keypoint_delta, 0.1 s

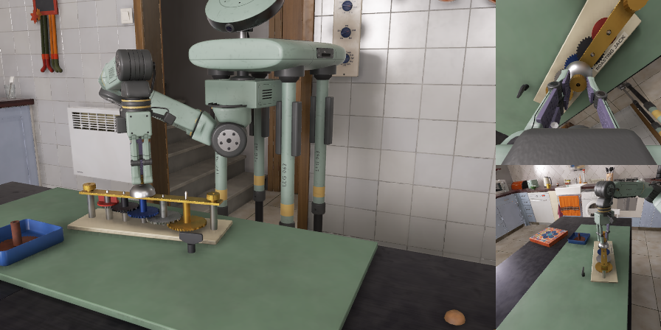R -248 251 952, 0 100 0, -33 0 94, 28. Base. Camera 395, 0 24 97, 100 0 0

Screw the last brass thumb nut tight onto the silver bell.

R500500500477500503523500497 B500500500
